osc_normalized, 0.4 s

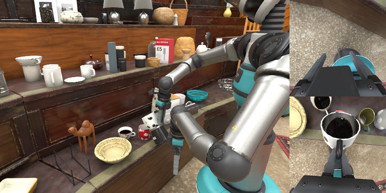R 389 -162 156, 10 -6 -99, -48 -88 0, 14. L 277 93 110, 0 0 -100, 0 -100 0, 80. Camera 251 692 631, 24 -90 -35, -97 -25 -1

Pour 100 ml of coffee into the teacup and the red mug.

[-0.056, -0.168, 0.252, 0.010, -0.129, 0.006, 1.00, 0.000, 0.000, 0.000, 0.000, 0.000, 0.000, -1.00]
